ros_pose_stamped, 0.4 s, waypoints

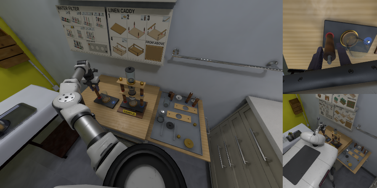R 785 427 123, 0 0 -100, 4 -100 0, 34. Base. Head 4 47. Camera 250 6 673, 68 5 -73, 7 -100 0
pose: {position: {x: 0.7845, y: 0.4267, z: 0.1225}, orientation: {x: -1.000, y: -0.021, z: -0.001, w: 0.001}}
gripper: {position: 0.0342}
base: {forward: 0.0000, left: 0.0000, turn_left: 0.000}
head: {pan: 0.071, tilt: 0.820}

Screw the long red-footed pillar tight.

pose: {position: {x: 0.7851, y: 0.4268, z: 0.1225}, orientation: {x: -0.885, y: -0.465, z: -0.003, w: -0.001}}
base: {forward: -0.0001, left: 0.0000, turn_left: 0.000}
head: {pan: 0.069, tilt: 0.819}
